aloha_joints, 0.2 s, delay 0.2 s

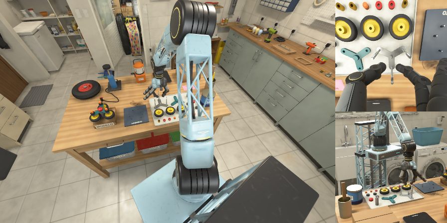R joints 32 37 15 102 -13 43 -75, 688 -231 995, 0 0 -100, 42 91 0, 25, tips 0 -25 176, 30 123 159, 0 23 178, -30 123 159. Torso joints 563. Camera 4 159 1711, 54 -37 -76, -56 -83 0
[0.553, 0.638, 0.267, 1.778, -0.228, 0.758, -1.306, 0.16, 0.000, -0.025, 0.176, 0.030, 0.123, 0.159, 0.000, 0.023, 0.178, -0.030, 0.123, 0.159, 0.563]

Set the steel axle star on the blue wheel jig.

[0.535, 0.712, 0.244, 1.789, -0.254, 0.671, -1.286, 0.17, 0.000, -0.025, 0.176, 0.030, 0.125, 0.156, 0.000, 0.023, 0.178, -0.030, 0.125, 0.156, 0.563]
